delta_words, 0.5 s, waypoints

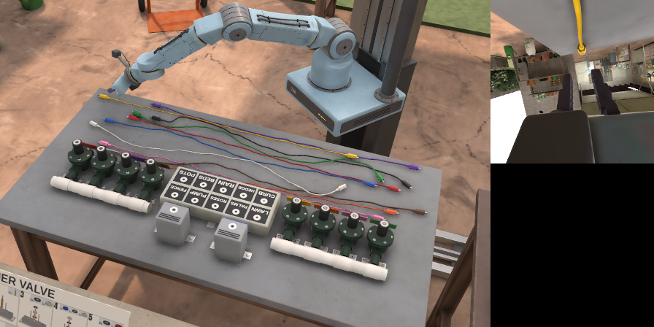R -423 1210 1642, -74 62 27, -33 1 -94, 27. Base. Camera 1268, 2 69 72, 100 -3 0

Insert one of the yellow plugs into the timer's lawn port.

R left 33 down 41 near 1 ccw 1 B500500500
